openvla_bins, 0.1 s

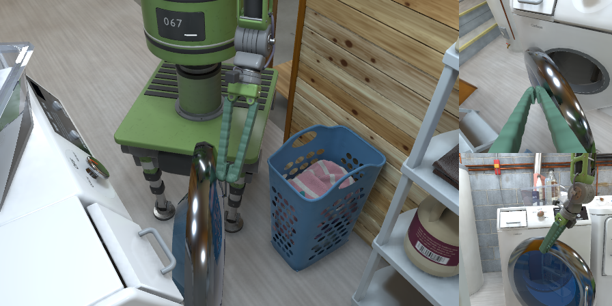R -3 49 1026, -19 97 12, -95 -21 24, 0. Camera 1509, 0 -73 -68

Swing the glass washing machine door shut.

113 126 130 127 133 134 0
